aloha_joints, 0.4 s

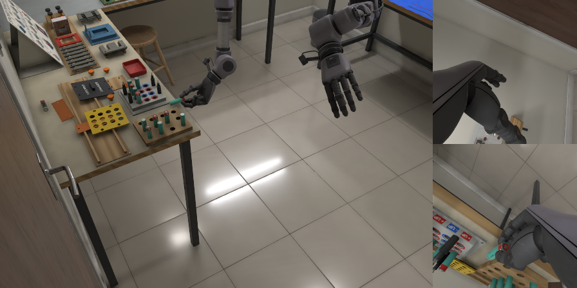R joints -23 -6 43 -125 -43 -26, 205 -267 819, 75 -66 0, 0 0 -100, 11, tips 15 33 124, 21 59 126, 5 59 125, -12 41 57, -27 38 53. L joints -10 20 122 159 57 -169, 480 332 1126, 34 53 -78, -92 2 -39, 96, tips 15 12 123, 26 -105 124, 5 -106 125, -16 -106 122, -40 -102 103. Torso joints 706. Base. Camera 1366 306 1778, -68 -25 -69, -33 94 -2
[-0.173, 0.346, 2.131, 2.770, 0.987, -2.956, 1.00, 0.015, 0.012, 0.123, 0.026, -0.105, 0.124, 0.005, -0.106, 0.125, -0.016, -0.106, 0.122, -0.040, -0.102, 0.103, -0.394, -0.109, 0.756, -2.179, -0.748, -0.451, 0.11, 0.015, 0.033, 0.124, 0.021, 0.059, 0.126, 0.005, 0.059, 0.125, -0.012, 0.041, 0.057, -0.027, 0.038, 0.053, 0.706, 0.000, 0.000, 0.000]

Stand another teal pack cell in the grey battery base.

[-0.173, 0.345, 2.131, 2.770, 0.987, -2.956, 1.00, 0.015, 0.012, 0.123, 0.026, -0.105, 0.124, 0.005, -0.106, 0.125, -0.016, -0.106, 0.122, -0.040, -0.102, 0.103, -0.553, -0.116, 1.055, -1.890, -0.560, -0.765, 0.00, 0.016, 0.044, 0.121, 0.021, 0.053, 0.123, 0.005, 0.053, 0.123, -0.012, 0.042, 0.056, -0.027, 0.039, 0.051, 0.706, 0.000, 0.000, 0.000]
